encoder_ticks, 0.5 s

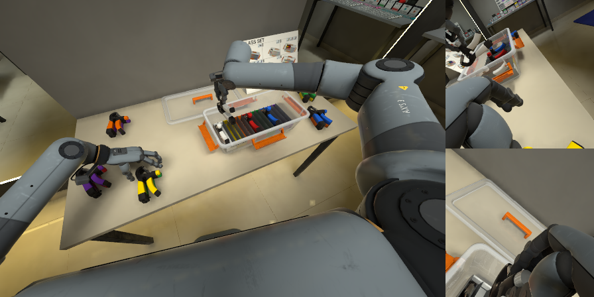R joints 76 56 -79 96 66 -57 51, 670 -126 216, -11 -2 -99, 97 22 -11, 15, tips 16 29 123, 25 61 124, 6 61 125, -14 43 56. L joints 0 61 -10 121 95 -68 -41, 429 221 127, -11 -17 -98, -34 93 -12, 95, tips 17 10 122, 28 -99 126, 6 -104 124, -13 -40 66. Torso joints 672. Base. Camera 120 -14 654, 55 -11 -83, -20 -98 0
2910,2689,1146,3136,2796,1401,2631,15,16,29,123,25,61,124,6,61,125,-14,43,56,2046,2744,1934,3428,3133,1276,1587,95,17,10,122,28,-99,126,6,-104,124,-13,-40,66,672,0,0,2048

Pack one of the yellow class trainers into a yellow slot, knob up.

2894,2706,1142,3165,2776,1409,2643,0,22,61,110,24,47,118,6,44,116,-13,43,56,1959,2800,1958,3488,3077,1289,1605,96,17,11,122,29,-103,124,6,-104,124,-13,-40,65,672,0,0,2048
